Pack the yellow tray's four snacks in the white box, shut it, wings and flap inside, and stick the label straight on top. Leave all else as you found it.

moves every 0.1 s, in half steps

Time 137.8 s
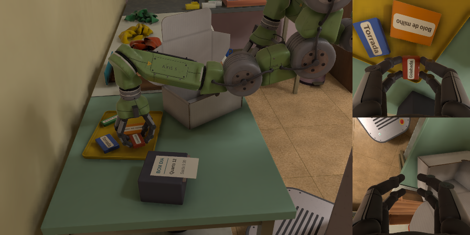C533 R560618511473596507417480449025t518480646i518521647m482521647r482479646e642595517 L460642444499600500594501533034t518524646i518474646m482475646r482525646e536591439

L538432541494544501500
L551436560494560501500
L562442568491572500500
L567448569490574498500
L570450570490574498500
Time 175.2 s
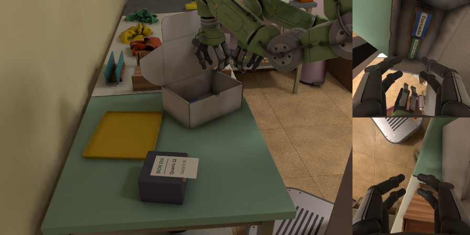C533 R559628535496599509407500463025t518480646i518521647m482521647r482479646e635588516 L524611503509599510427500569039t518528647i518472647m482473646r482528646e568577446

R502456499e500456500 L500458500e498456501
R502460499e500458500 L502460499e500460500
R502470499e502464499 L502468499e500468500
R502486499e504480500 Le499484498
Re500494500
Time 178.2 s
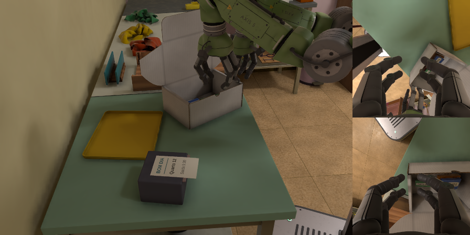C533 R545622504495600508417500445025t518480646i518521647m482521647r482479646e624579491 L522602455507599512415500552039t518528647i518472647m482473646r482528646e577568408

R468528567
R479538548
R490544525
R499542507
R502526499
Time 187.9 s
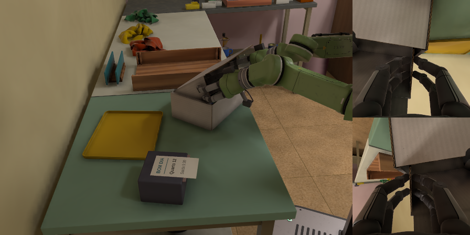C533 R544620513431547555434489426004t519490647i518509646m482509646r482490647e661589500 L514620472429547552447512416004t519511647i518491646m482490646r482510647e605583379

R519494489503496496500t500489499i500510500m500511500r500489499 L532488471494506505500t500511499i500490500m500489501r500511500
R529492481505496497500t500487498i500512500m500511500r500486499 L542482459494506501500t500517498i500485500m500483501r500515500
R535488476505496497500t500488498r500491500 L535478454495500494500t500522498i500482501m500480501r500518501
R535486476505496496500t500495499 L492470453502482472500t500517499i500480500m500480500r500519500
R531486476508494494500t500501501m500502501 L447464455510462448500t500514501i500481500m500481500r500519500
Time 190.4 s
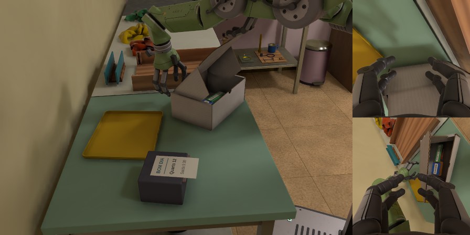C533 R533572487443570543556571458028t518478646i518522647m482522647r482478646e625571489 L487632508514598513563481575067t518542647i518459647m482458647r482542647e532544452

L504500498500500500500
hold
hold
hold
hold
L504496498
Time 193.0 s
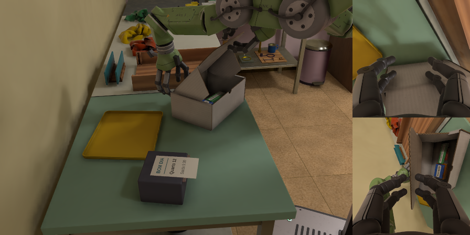C533 R535585486433555551544584467015t518484646i518515647m482515646r482483646e635578495 L489632507514598513563481575067t518542647i518459647m482458647r482542647e535549449

R485524510506500508500t500504500i500495500r500504500e503500501 L508500494e507518492
R495516504508500512500t500504500i500495500m500496500r500504500e506496504 L506498495e505514496
R503510501513500518500t500504500i500495500m500495500r500504500e508498507 L506498495e503512496
R505506497519498524500t500504500i500495500m500495500r500504500e509500509 Le503512496
R506506495524498531500t500504500i500495500m500495500r500504500 L504500498
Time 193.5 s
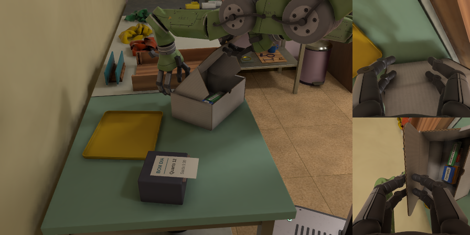C533 R534588487426537557530593478003t518489647i518508647m482509647r482488646e639578498 L490633506514598513563481575067t518542647i518459647m482458647r482542647e537553447

R508508494527498536500t500499500i500495500m500495500r500504500
R510514493529500541500t500502499i500496498m500497499r500503499e507512510 L502498499e502510499
R512518492532500542500t500508496i500489494m500490495r500510495e501500506 Le501516497
R512520492533500544500t500515493i500484491m500484491r500517491 L503498496
R506524495530500543500t500517492i500481490m500482490r500520490
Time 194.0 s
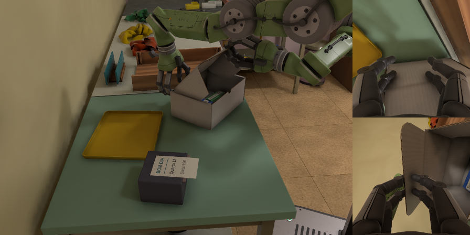C533 R536591485421491560493600506003t518488647i518508646m482507646r482489646e640581501 L490632506514598513563481575067t518542647i518459647m482458647r482542647e537556447

R497538499527498536500
R487550506520498528500 L505500496
R477560516511500514500t500513494i500481490m500482491e488516484 Le502508499
R469562524t500512495i500483492m500484493 Lr500502500
R468554527
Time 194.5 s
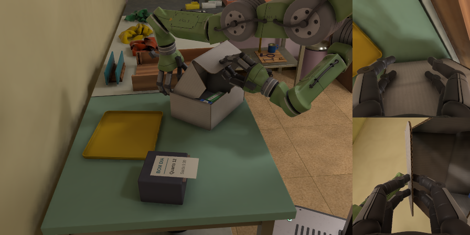C533 R530605489424470558476595518000t518493645i518506646m482507646r482493644e634588494 L490633506514598513563481576067t518542647i518459647m482458647r482540647e538557447

R472542525i500482491m500482491r500515494 Lr500503499
R483526515499500498500t500509496i500480489m500480489r500514494
Lr500503499
hold
Lr500504500
R502504504t500506498i500484491m500484491r500511496
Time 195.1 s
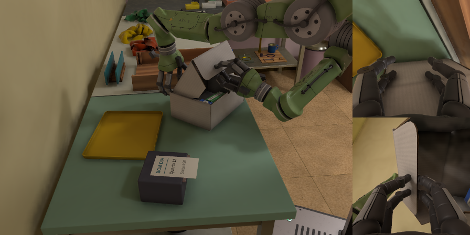C533 R527608491424469557475595518000t518494644i518508648m482509648r482492644e631590492 L490633506514598513563481576067t518542647i518459647m482458647r482541646e538557447

R506498499494502492500t500502499i500494497m500494497r500504499
R513492494492502488500t500499500i500501500m500501500r500499500 Lr500504500
R519488489488500484500t500499500i500501500m500501500
R524484486486500480500t500498500i500502500m500502500r500497500 Lr500504500
R528484484482502477500t500498500i500502500m500502500r500497500
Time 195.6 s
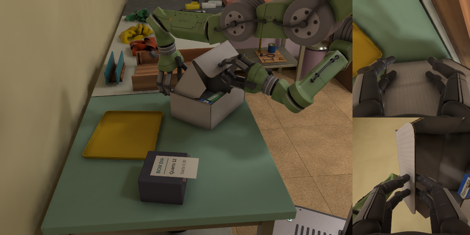C533 R531606488421485559488599509004t518490645i518510648m482510648r482490644e636587496 L490633506514598513563481575067t518542647i518459647m482458647r482543647e538557447

R527486482481502476500t500495500i500507499m500507499r500494500
R530490479480500472500t500487501i500513499m500513499r500487502
R531490476475500468500t500479501i500517499m500517499r500482502 L502498499
R531490476474500466500t500473500i500519500m500518500r500479502
R529490477475500468500t500485500m500513500r500482501 Lr500501499
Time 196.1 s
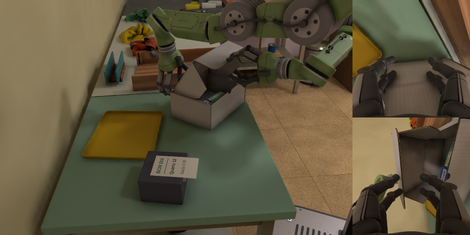C533 R539605482422520559516598488049t518464646i518529647m482529647r482469647e639581501 L490633506514598513563481575067t518542647i518459647m482458647r482544647e538557447

R524486481479500470500t500497500r500490500e503488505
R521480483481502474500t500504501r500497500e501498502
R514476489481502476500m500501499r500501499e500502496 Lr500499500e498500501
R507472492482500477500t500502500r500503499e498502492 Le498496501
R503466496485500478500r500503500
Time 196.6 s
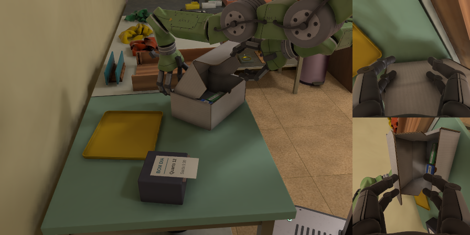C533 R543600479430548552539587471052t518466647i518534647m482534646r482464646e640579502 L490633506514598513563481575067t518542647i518459647m482458647r482543646e538557447

R498462501486500480500
R495464504488500484500 Lr500499501
R495468503489502487500
R496478502
R500492500499500498500 Lr500498500
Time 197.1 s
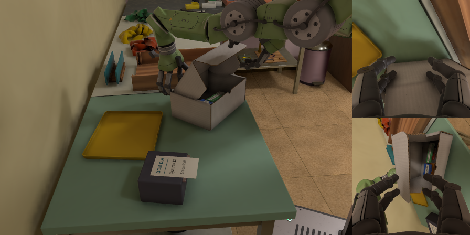C533 R542593480437561548548579463052t518466647i518534647m482534646r482466647e638576498 L490633506514598513563481575067t518542647i518459647m482458647r482543647e538557447

hold
hold
R495486503492502488500 L503498501500502500500r500498500
R484470508483504475500e464492462 L504498503500504500500
R472462516481504476500e448500457 L502500504r500498500e497498504
R460466524484504481500e444492463 L501500502500502500500r500500499e495494504
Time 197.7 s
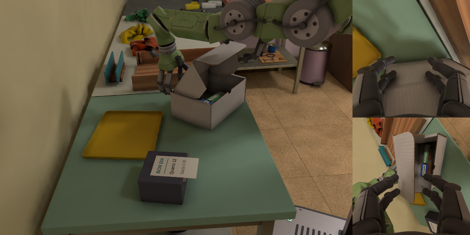C533 R539588482446573542557568455052t518466646i518534647m482534646r482466647e632575492 L490633507514598513564481574067t518542647i518459647m482458647r482541647e537557448

R450476535487502482500e439486472 L503498501500502500500
R447490542487500482500e431494478 Lr500501500e499496503
R458516536488500484500
R475538521489500487500
R495552504 L501498497
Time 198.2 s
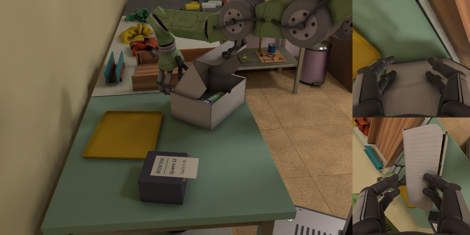C533 R527590491460585533567552447052t518466646i518534647m482534646r482466647e618574488 L490633507515598512565481573067t518542647i518459647m482458647r482542647e537556448

R507556496
R502552499500500500500i500501500
R491548509
R486546513496500497500
R487546511i500502500
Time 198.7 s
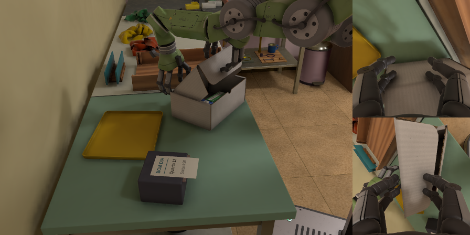C533 R526604492461587531568550446051t518466646i518533647m482534646r482466647e619580488 L490633507515598512565481574067t518542647i518459647m482458647r482542647e537556448

R495546504
R505548497504500503500
R512546492506500508500m500500501
R513542489508498512500
R514536489503500505500
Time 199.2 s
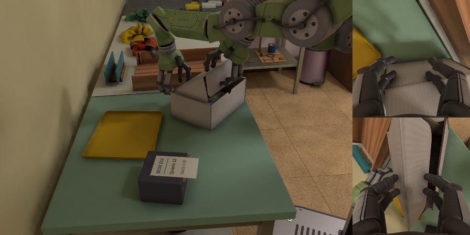C533 R527616491458584534566554447053t518466646i518535646m482535647r482466647e624585489 L490633507515598512565481573067t518542647i518459647m482458647r482542647e537556448

R516528488496500495500
R516522488485500478500m500498500r500502500
R514518489474500466500t500507499i500492499m500490498r500509499
R513520489471500463500t500508499i500490498m500489498r500511498 L502498499
R512528492473500468500i500492499
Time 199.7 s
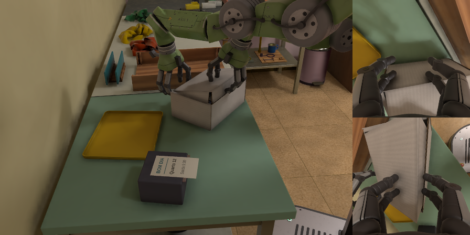C533 R531622488476595520574531441047t518468646i518531646m482529646r482466646e619583489 L490633507515598512565481574067t518542647i518459647m482458647r482542647e537556448

R508530494483500479500t500505499i500495499m500496499r500509498
R507526496490500489500i500495499m500496499r500508499
R505516497t500495501i500507501m500508501r500496501
R504510498498500496500i500509502m500511502r500495502
Rt500494501m500510502r500494502
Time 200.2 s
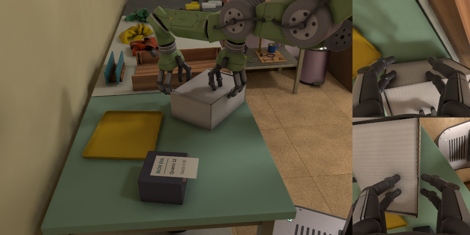C533 R532628487486599510577517438046t518468646i518531646m482531646r482469646e615583489 L491633507515598512565481573067t518542647i518459647m482458647r482542647e537556448

Ri500503501m500504501
Rt500499500m500499500r500494501
Rm500499500r500494501
R500498500t500506500i500494500m500494500r500504501 L493488495t500494500i500506500m500506500r500494500
R500492500t500511500i500489500m500489500r500511501 L480468490501498502500t500489500i500511500m500511500r500489500
R502486499t500504499i500493499m500494499r500506499 L474454470504492503500t500488500i500512500m500512500r500488500e498502474
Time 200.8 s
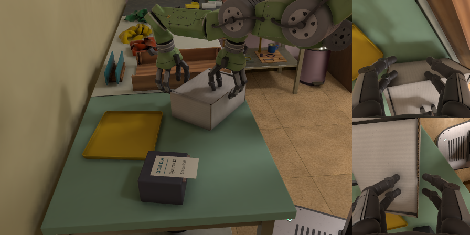C533 R532627487487599510577517438042t518471647i518529647m482530647r482470647e615583489 L488630506514598513565481574058t518537647i518463647m482462647r482537647e536554447

R504480498t500516495i500476492m500476492r500524492e498494501 L483452437507484505500t500488500i500512500m500512500r500488500e523532442
R503474496503498501500t500501500i500498500m500499500r500502500 L494452410509480509500t500488500i500512500m500512500r500488500
R501468497503494501500t500502501i500500501m500499501r500500501 L501452397509476509500t500489500i500512500m500512500r500488500
R498468501502488499500t500503500i500494500m500494500r500506500 L500452395511474508500t500492498i500511497m500511497r500489497
R490476512503478496500t500499501i500502501m500502501r500498501 L498452396511474508500t500499500i500501500m500501500r500499500
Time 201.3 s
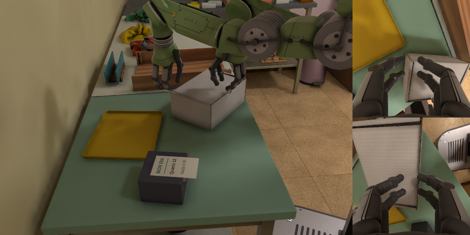C533 R532620487486598511580517442025t518479646i518519646m482520646r482480646e614580489 L485616484503597523551479583022t518519646i518481646m482480646r482520646e547563428

R482484518505470496500t500499501m500502501 L496454397510474506500t500498499i500502499m500503499r500497499
R480490519505468496500 L496454397512474505500t500488496i500516494m500517494r500483494
R482492518505466497500 L498454396513474505500t500499501i500501501m500502501r500499501e539512443
R484492517505466497500 L498454396513476505500t500494498i500510497m500510497r500491497e537514448
R484492517505466497500 L498452396513476505500t500506502i500492503m500492503r500508503e530514456
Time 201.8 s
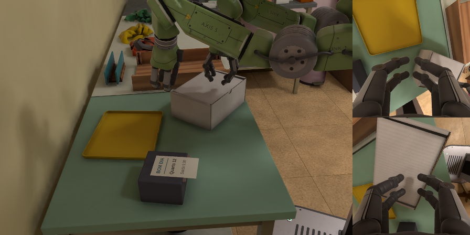C533 R527618492487599511594516470028t518478647i518521646m482521646r482479646e609577490 L483604457490594534532471590010t518514645i518488644m482488645r482512645e560566411

R482492518505466497500i500501500e482484504 L498452396515476504500t500504501i500494502m500494502r500506502e527512460
R482492518505466496500e490492503 L498454396515476504500e524508464
R482492518503466496500e482486504 L498452396515476504500e519506466
R482494518505466496500e490494503 L499456398517476503500e512504470
R482492518505466497500 L499456398519476502500e507502470
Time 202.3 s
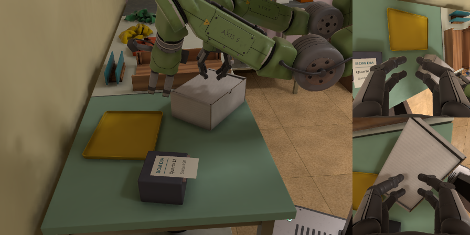C533 R521616497487599511599513502028t518478647i518522646m482522647r482479646e604573491 L482591429478587544513457590019t518518646i518482646m482483647r482518646e566569401

R484492517505466496500e490498503 L501458397519474502500e510498471
R482490518503466496500 L506466395520470504500e518502473
R483492520503466496500 L515484395523462506500e534516479
R485492519505466497500e485476505 L530510401529450508500e563538496
R485492519505466497500e487472504 L543538419531444509500
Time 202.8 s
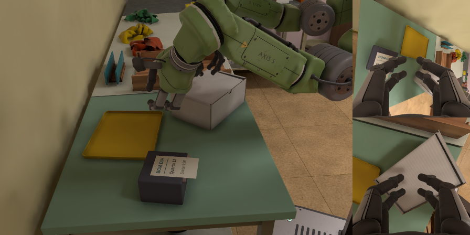C533 R516614502488599510594508534029t518478647i518522646m482522647r482479646e599570492 L484586401457574552487438578020t518518646i518482646m482483647r482518646e575572395

R485492519504466498500 L555568449530442512500
R483492520504466498500 L558590478529444515500
R481492520505466497500 L559598498528450515500
R483494520505468496500 L556600506528456515500
R484494517503470496500 L555600509530460516500
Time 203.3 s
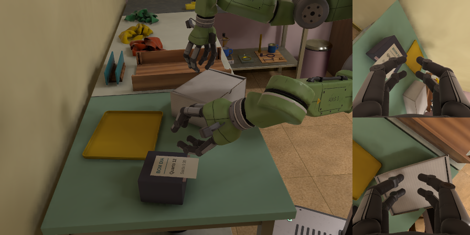C533 R511612507488599510578503562029t518478647i518522646m482522647r482479646e594565494 L497608394426553541466417545020t518518646i518482646m482482647r482518646e605583414

R486494513504472498500 L555602509534462519500
R489494510504476498500 L554600509535466521500
R491494509502480499500 L550590507531472518500
R492496506502486499500 L538570506525478515500
R495498504502492499500 L524546504519486511500
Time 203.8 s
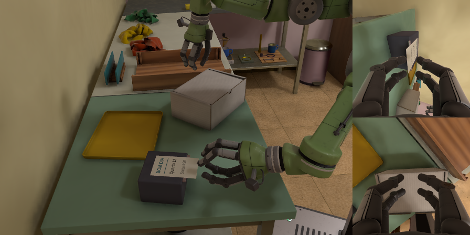C533 R507611510488599510564500577029t518478647i518522646m482522647r482479646e590563495 L510632396409529529472404508020t518518646i518482646m482482647r482518646e614584431

L512522501
hold
L502498499500500500500
hold
Re503492501 L496498502t500496500i500504500m500504500r500496500e503488488
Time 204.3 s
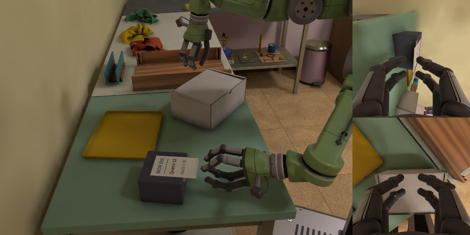C533 R507611510488599510562499578029t518478647i518522646m482522647r482479646e590563495 L511635396407525528475403504020t518518646i518482646m482482647r482518646e613584432

L479500508m500505500r500495500e509492469
L465502510t500496500i500505500m500505500e515504457
L461502506t500496500i500505500m500505500r500495500e512514456
L467498505t500496500i500505500m500505500r500495500e506510466
L483496502t500496500i500505500m500505500r500495500e502504481
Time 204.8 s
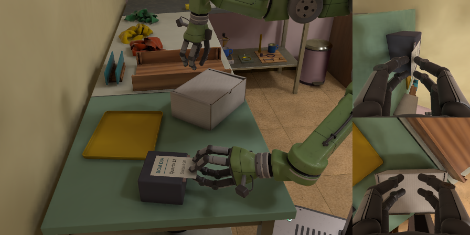C533 R507611510488599510562500578029t518478647i518522646m482522647r482479646e590562495 L503635398407525528475403504007t518512646i518488646m482489647r482511647e616585422

L497496499500500500500t500496500i500505500m500505500r500495500e500502496
R503498501 L503498501t500496500i500505500m500505500r500495500e499500498
Lt500496500i500505500m500504500r500495500e499500498
Lt500498499i500504498m500505498r500496498
Lt500494497i500509495m500511494r500490495
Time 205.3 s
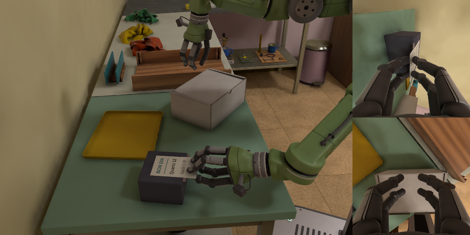C533 R507611510488599510562500578029t518478647i518522646m482522647r482479646e590562495 L502635398407525528475403504000t519508647i518494647m482493648r482507647e616585422

L502498499t500490494i500514491m500517490r500484491
Li500513493
Lt500490495m500515492
L504492500
L504474500
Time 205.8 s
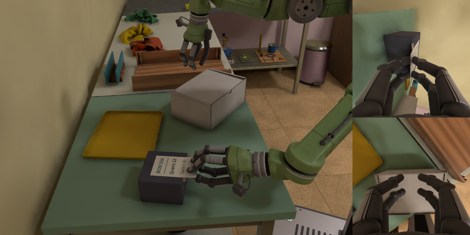C533 R507611510488599510563500578029t518478647i518522646m482522647r482479646e590562495 L502634398407525528475403504000t519507646i518495645m482495646r482506646e616585422

L504458500
Re498498501 L504446498e514492511
L505442502500502500500
L513444509503504501500
L528454524504508503500
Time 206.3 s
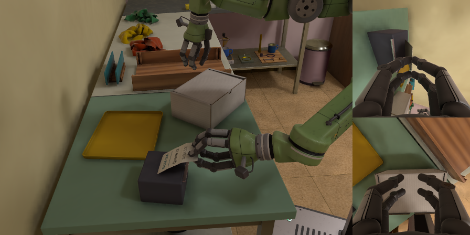C533 R507611510488599510563500578029t518478647i518522646m482522647r482479646e590562495 L503621399408526530474403504000t519507646i518495645m482495646r482506646e619581425

L552470543506514504500
L571482559511518504500
L578486569512522505500
L579488570512522505500
L577488571512522505500
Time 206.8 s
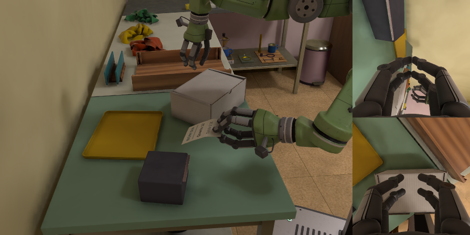C533 R507611510488599510563500578029t518478647i518522646m482522647r482479646e590562495 L521615415413520545477403500000t519507646i518495645m482495646r482506646e621574442

L574488575511522508500
L565488579509522509500
L552492579507520505500
L533492564506514504500
L518494540504510503500
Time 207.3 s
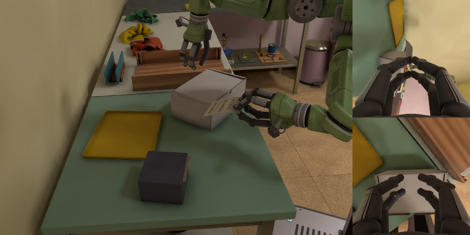C533 R507611510488599510563500578029t518478647i518522646m482522647r482479646e590562495 L536612435421513559481402496000t519507646i518495645m482495646r482506646e615568459

L511498519
hold
Li500511495r500484492
hold
hold
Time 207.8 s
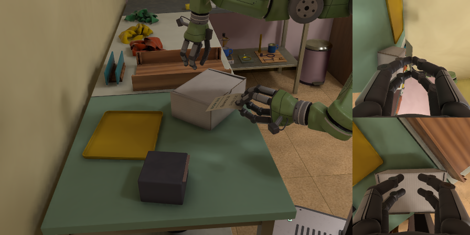C533 R507611510488599510563500578029t518478647i518522646m482522647r482479646e590562495 L538612438422512562482402496000t519507646i518495645m482495646r482506646e631568451

hold
L487506482503506505500
L471514468508514512500
L455518462513520514500
L443520465515522513500
